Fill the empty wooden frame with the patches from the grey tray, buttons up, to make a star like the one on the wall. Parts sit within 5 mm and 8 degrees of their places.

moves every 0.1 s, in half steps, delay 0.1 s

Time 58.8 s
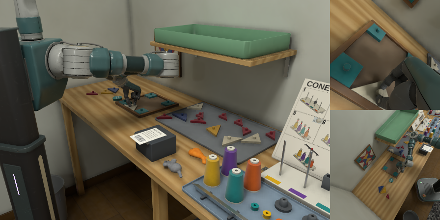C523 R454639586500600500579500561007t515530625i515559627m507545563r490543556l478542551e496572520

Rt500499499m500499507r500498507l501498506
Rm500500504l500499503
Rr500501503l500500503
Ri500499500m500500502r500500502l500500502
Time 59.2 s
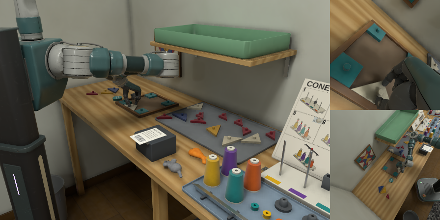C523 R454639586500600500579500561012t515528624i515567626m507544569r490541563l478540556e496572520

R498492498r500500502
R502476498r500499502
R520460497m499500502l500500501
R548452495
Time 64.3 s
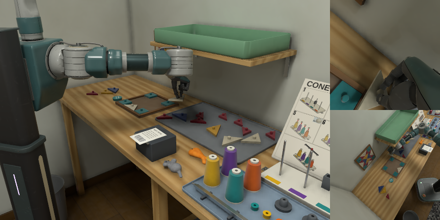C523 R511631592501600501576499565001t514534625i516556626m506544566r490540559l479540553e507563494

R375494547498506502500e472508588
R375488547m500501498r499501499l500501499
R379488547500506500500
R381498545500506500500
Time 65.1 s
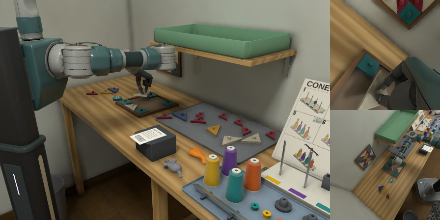C523 R466630611500600500580500560001t514534625i516556626m506545563r490542556l478542551e492566528

R471506508
hold
Rt503511497i501490497
hold
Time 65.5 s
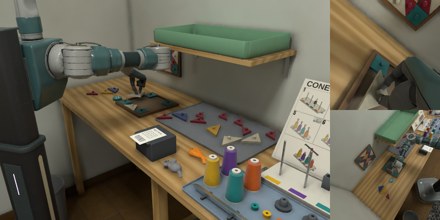C523 R459631613500600500581500559001t514534625i516556626m506545563r490542556l478542551e488567533

hold
R498506500500510498500
R498514502498516494500
R496520502498514494500
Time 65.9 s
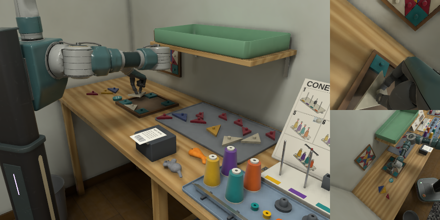C523 R459632613500600500582500557001t515534625i516557626m506545563r490542556l478542551e488568533

R496520500
R496518498
R498516498
R498514498
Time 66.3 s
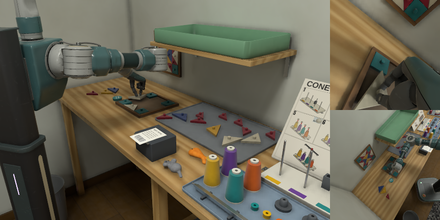C523 R459636614503600499585498552001t515534625i516557626m506545563r490542556l478542551e485570536

R496512500500498500500
R492506507500486500500
R491502515500472500500
R491500517500466500500e509494491
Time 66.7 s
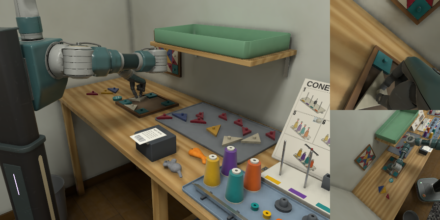C523 R459638615503600499584498555001t515534625i516557626m506545563r490542556l478542551e485571536

R491500515502472500500
R493502509502484500500
R496506502
hold
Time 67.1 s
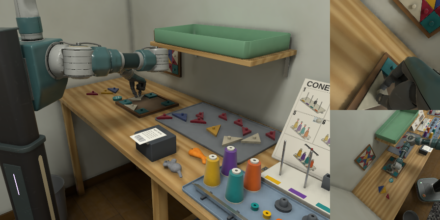C523 R458638618503600500572498569001t515534625i516557626m506545563r490542556l478542551e487570535

R498502498500500500500
hold
hold
Rt501505498i501494498
Rt500499500i500499500
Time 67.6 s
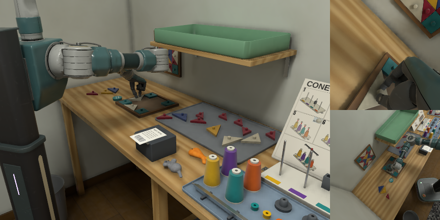C523 R458639618503600500572498570001t515534625i516557626m506545563r490542556l478542551e487570534

Ri500501500
Rt500499500i500502500
Rt501499500i500503500
Rt500498500i499503500
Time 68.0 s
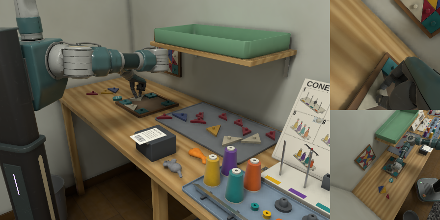C523 R458639618503600500572498570004t514532625i516558626m506545563r490542556l478542551e487570534

Rt501493499i499509499m500499504r500500503l500499501
Rt500495499i499507499r500499504l501498505
Rt500498499m500499508r500497504l500499504
Ri500501500r500499505l500499503
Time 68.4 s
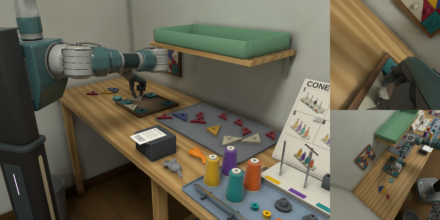C523 R458639618503600500572498570013t515527624i515566626m506544566r490542559l479540554e487570534

R498490496t500501500l500500502
R501472492m500500502r500500504
R516458475500502502500m500500502r500500502l500500502
R536452449500506502500m500500502r500500502
